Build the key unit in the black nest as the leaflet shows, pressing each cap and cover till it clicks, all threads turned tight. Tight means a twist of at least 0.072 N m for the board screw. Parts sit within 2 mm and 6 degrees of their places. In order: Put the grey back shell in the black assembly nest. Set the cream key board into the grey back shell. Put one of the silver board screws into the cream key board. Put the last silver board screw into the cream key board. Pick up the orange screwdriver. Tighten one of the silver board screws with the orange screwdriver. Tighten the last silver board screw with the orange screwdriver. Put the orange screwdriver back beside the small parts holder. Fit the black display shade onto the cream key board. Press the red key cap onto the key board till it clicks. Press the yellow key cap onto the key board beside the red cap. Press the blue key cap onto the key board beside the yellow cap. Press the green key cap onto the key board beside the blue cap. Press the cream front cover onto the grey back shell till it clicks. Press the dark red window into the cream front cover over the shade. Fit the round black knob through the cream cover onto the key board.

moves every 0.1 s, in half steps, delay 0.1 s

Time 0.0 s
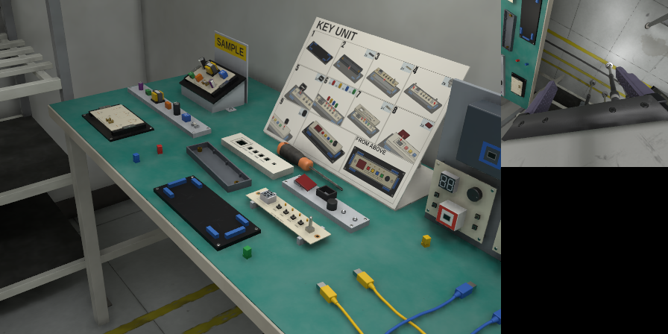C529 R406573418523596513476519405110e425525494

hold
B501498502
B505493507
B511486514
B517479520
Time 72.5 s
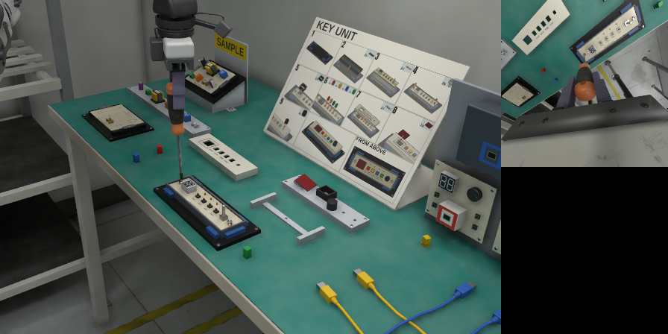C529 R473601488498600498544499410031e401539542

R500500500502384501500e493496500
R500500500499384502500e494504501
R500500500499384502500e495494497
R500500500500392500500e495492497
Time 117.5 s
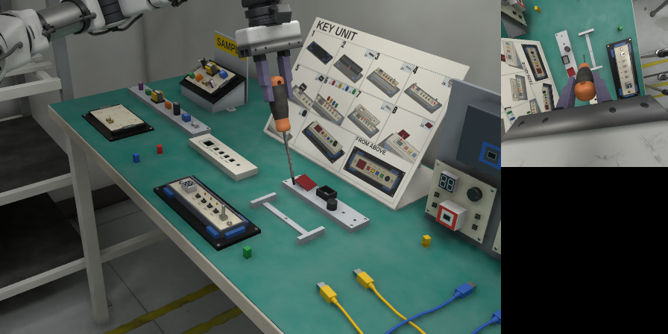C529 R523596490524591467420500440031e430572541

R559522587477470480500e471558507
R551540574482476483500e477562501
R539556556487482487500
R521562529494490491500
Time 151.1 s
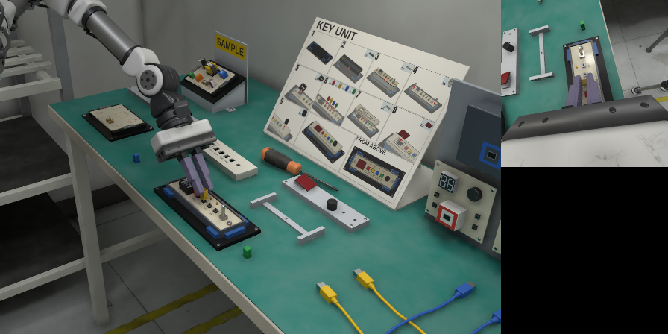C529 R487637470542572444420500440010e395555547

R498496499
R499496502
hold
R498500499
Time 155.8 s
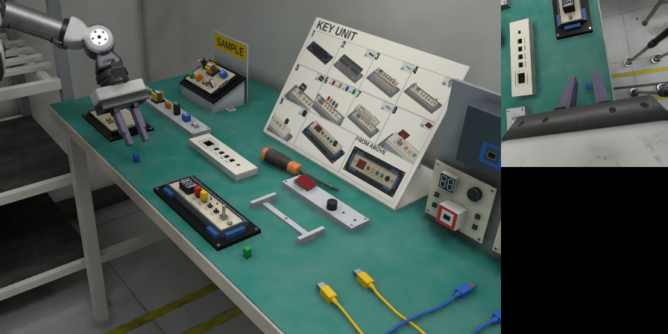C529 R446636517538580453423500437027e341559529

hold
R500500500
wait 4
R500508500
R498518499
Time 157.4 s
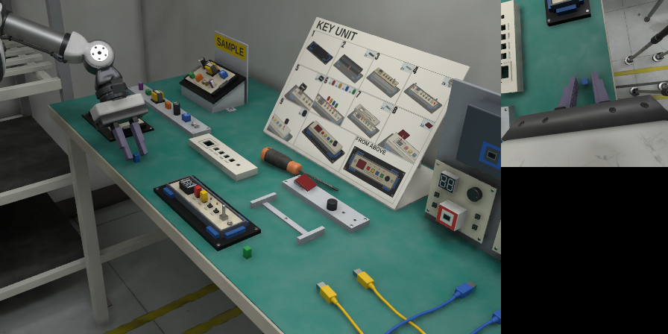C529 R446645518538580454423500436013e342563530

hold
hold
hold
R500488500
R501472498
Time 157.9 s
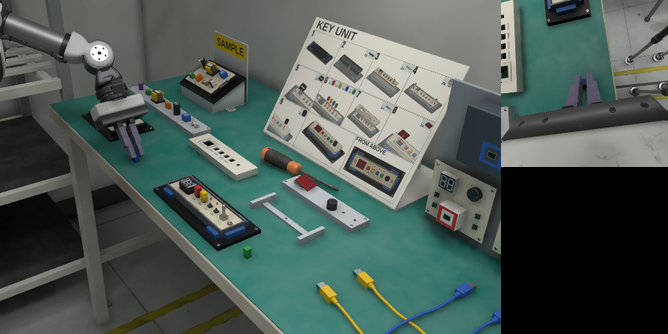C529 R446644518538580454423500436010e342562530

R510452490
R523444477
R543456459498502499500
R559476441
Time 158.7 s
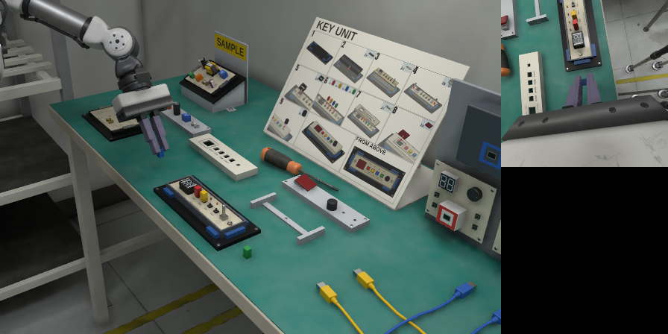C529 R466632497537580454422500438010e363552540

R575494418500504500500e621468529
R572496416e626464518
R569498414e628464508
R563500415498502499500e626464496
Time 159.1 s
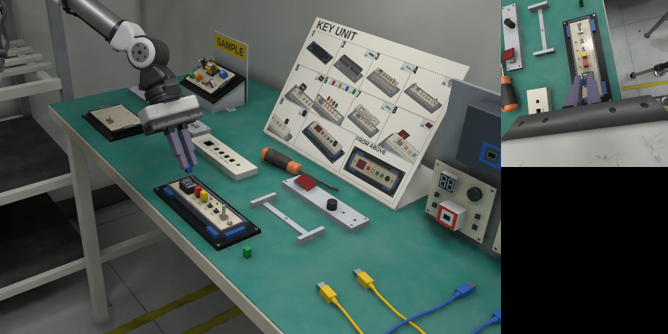C529 R482632479536580453421500439010e390545544

R550506427e608478491
R534512446500502500500e574508498
R517520468e542522502
R506524487e523518501
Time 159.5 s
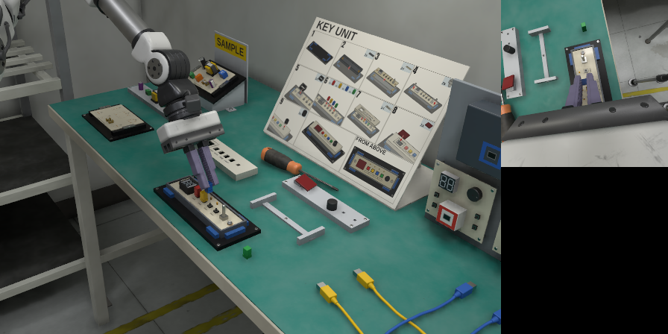C529 R490634467535580452420500440010e407544543

R501516498e509508501
R500506500e506502499
hold
hold
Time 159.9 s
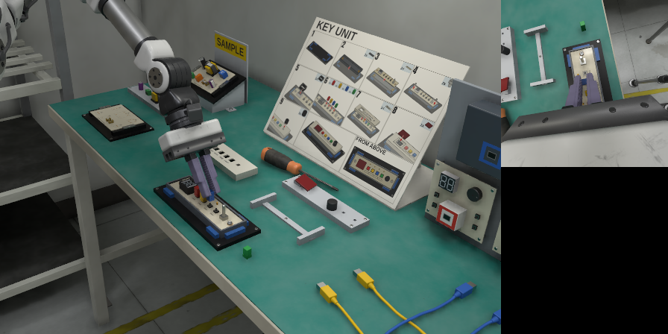C529 R490636466536580452420500440010e409545543

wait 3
R498504499
R498510499
R498512499501500498500
R500510500
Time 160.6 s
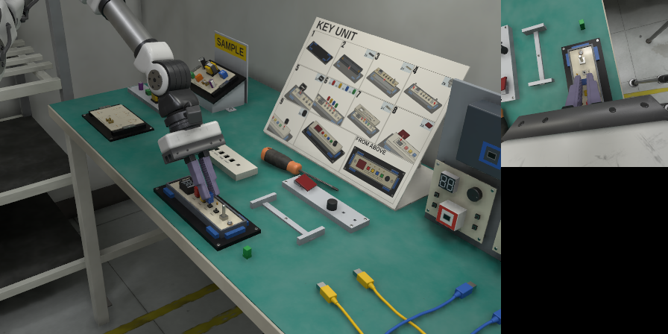C529 R490638466536580452420500440010e409545543

hold
hold
R500508500
R500514500
R500516500
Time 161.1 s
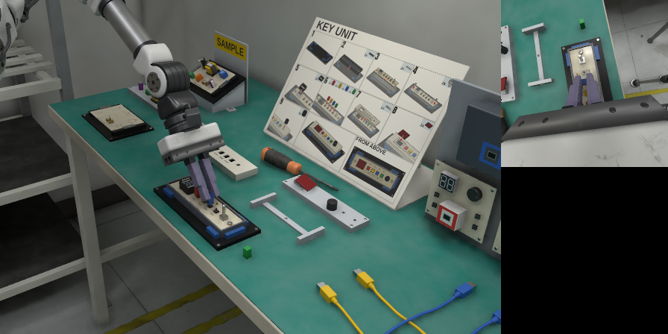C529 R490639466536580453420501440010e410546543

R499512502
R499512502
hold
hold
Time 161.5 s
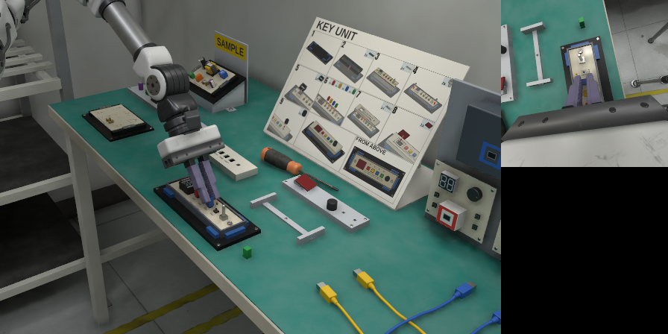C529 R490639466537580452420501440010e410546544

R500506500
R500502500501500503510
R500500500501500503509
hold
hold
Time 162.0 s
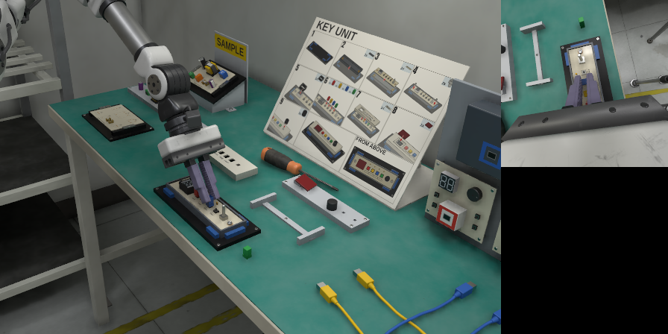C529 R490639466536580452420500440012e410546543

hold
hold
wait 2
R500490500
R501478498
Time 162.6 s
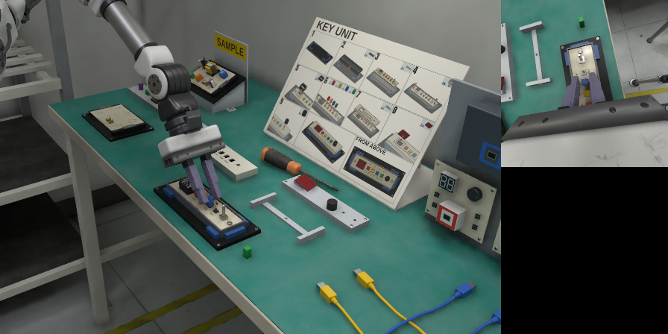C529 R490639466536580452420500440019e410546543

R509474487
R519476469498498499500e523496494
R532482447498496499500e551498489
R542486427497496498503
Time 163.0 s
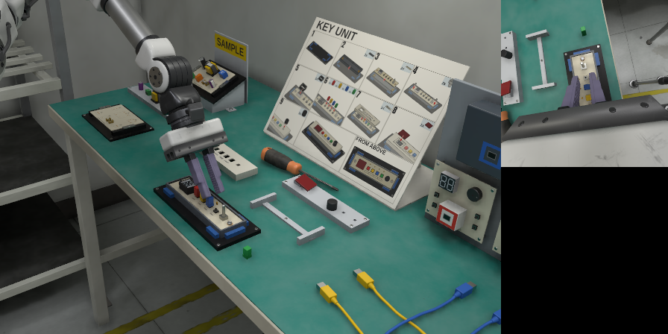C529 R493634462537580452421500439019e415544542

R550498416497496498500
R551510414497494498500
R545514424
R535514439498496499500
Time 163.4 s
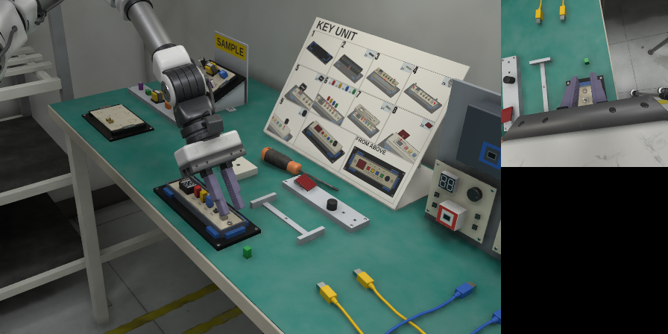C529 R503634444540578452423500437022e434550537

R524512461
R513510477498498499500
R506506492
hold
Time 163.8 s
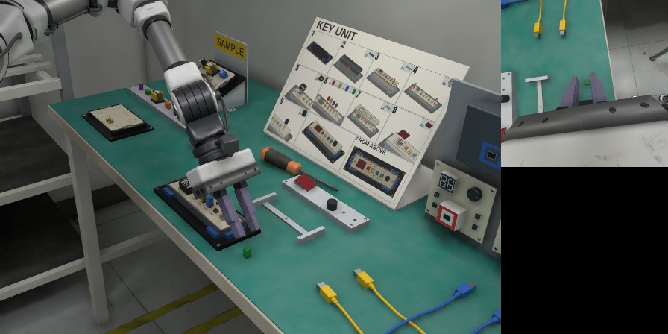C529 R508636437541578452424500435022e440557535

hold
hold
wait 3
R500506500500496500500
R500512500500492500500
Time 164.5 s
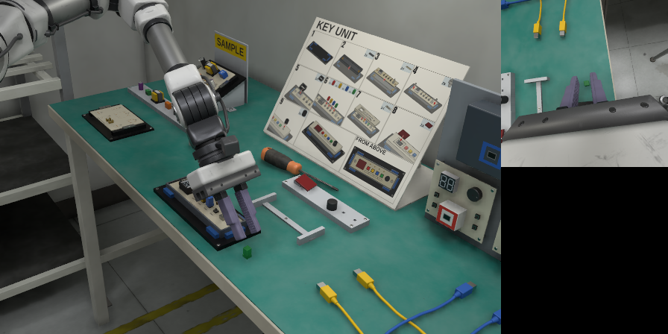C529 R508637437542578453425500434022e440558535

R503522499500488500500e502534504
R503532499500488500500
R501534498500492500500
R499528502500496500478
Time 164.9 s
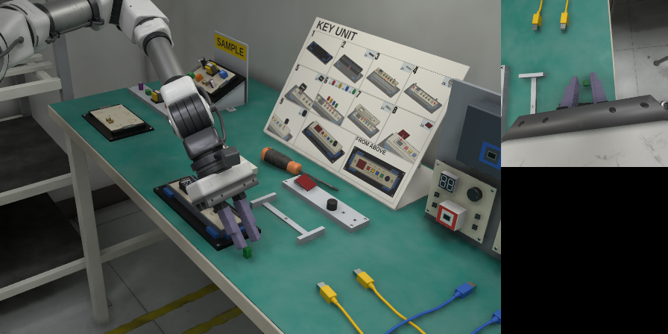C529 R509643437545577456430500429022e440567536

R499516502
R500508500
hold
hold
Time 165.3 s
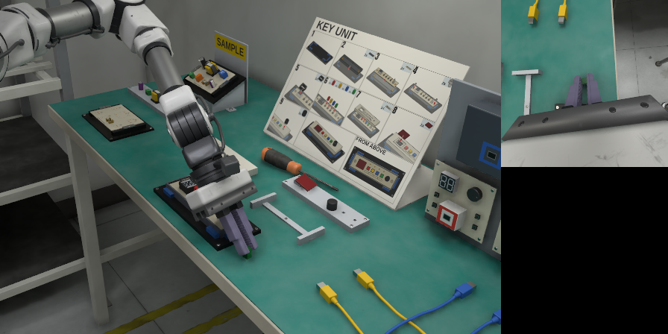C529 R508645437545577456430500428010e440569536

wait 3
R500490500
R499474502
R495450511500502500500
R487438523500504500500e473420508
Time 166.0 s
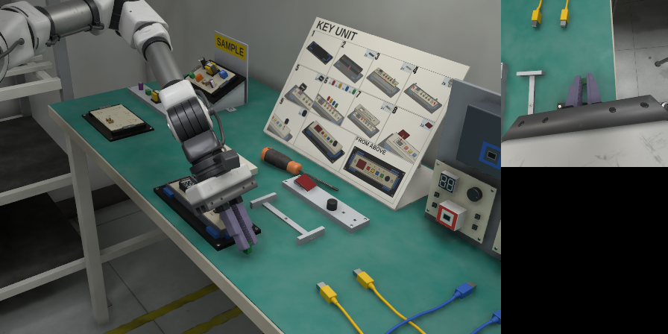C529 R508640438545578456430500429010e439564536

R474444545500508500500
R462462566500512500500
R456476579498512499500e405436522
R455486580498512499500e397476527
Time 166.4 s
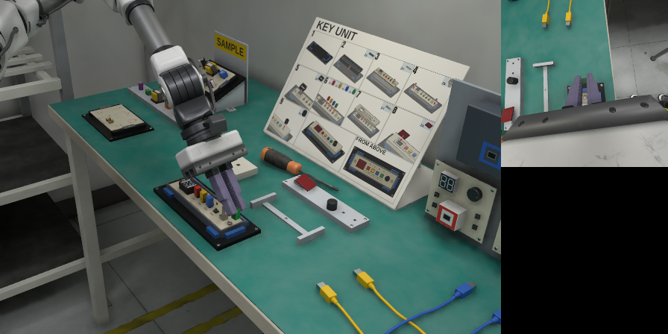C529 R500631450542577453425501434010e424546540

R460504569500512500500e411508527
R469522552500510500500e440522520
R482532529500506500500
R492530512
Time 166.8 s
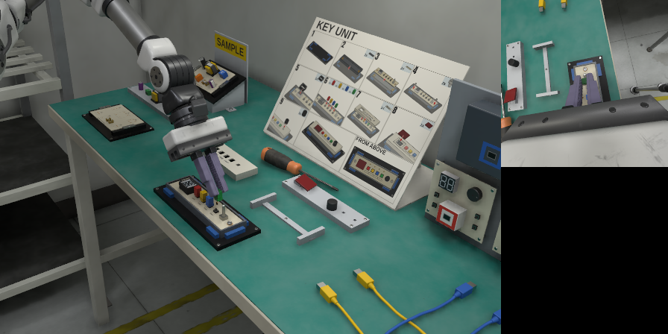C529 R494634462539577449421500439010e410549544

R496518502
hold
hold
hold
hold
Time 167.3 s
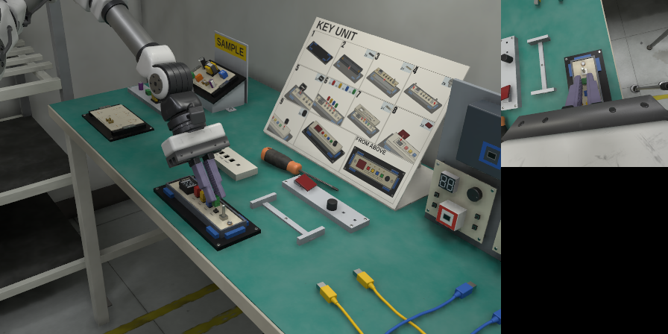C529 R493636462539577450420500439010e410550544

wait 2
R502504501
R502510501502502501500
R502512501
R501510503
R499506502
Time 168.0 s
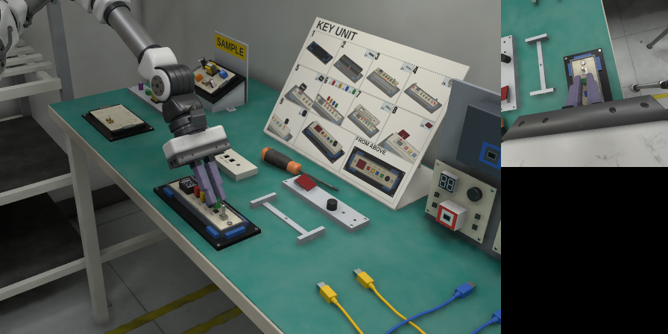C529 R494638462538578450420500440010e411552545

hold
hold
R499500502
R499496502
R499498502
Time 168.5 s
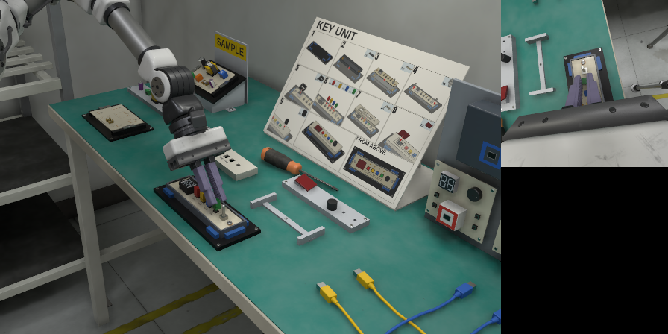C529 R493638462538578450420500440010e411551545

R498504499
R500506500
hold
hold
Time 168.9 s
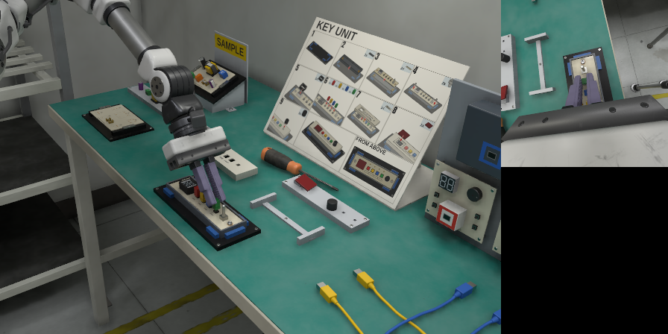C529 R493638462538578450420500440010e411552545

R500500500
hold
R500498500
R497498501
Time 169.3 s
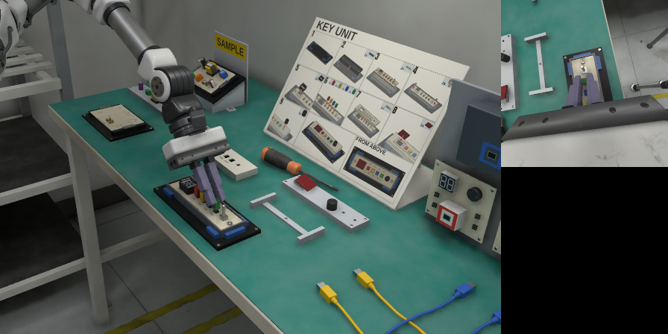C529 R493638462538578450420500440010e411551545

R498500499
R501502498
R503500499
R501500503
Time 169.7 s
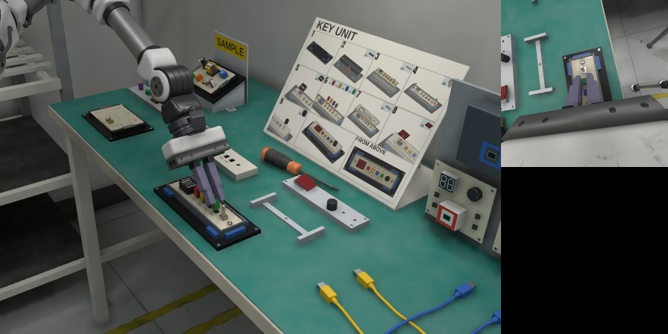C529 R493638462538578450420500440010e411551544

R499500502
R498500499
R501500498
R503500499
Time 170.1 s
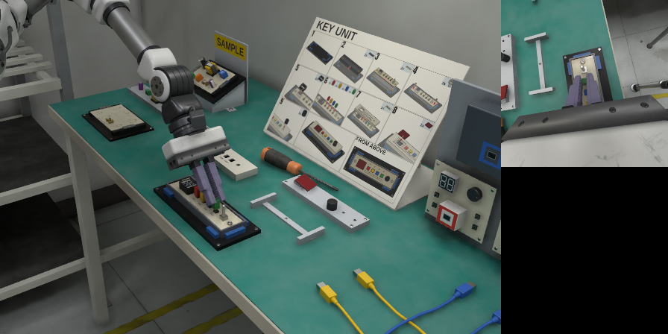C529 R493638462538578450420500440010e411551545

R502502501
R499504502
hold
hold
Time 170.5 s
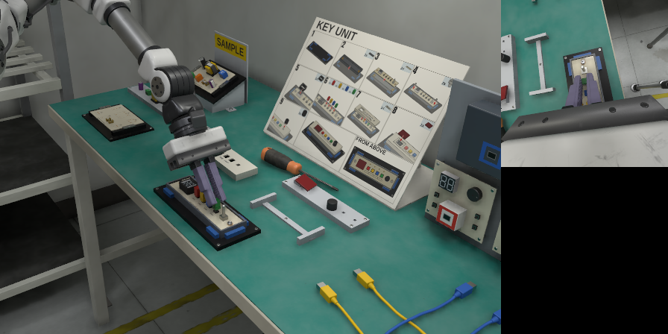C529 R493638462538577450420501440010e411552545

hold
R497504501
hold
R497504498
R499504497
hold
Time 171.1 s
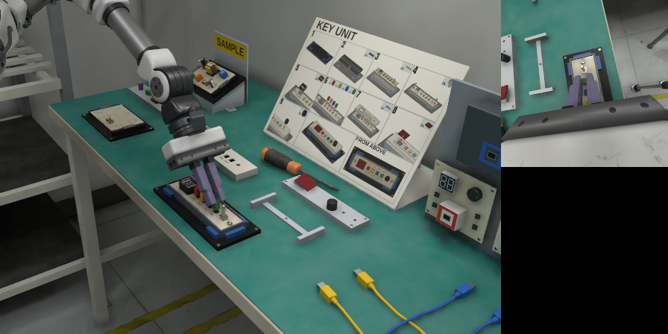C529 R493638462538577450420501440010e411551545

R503504499
R504504501
R502500504
R498498503
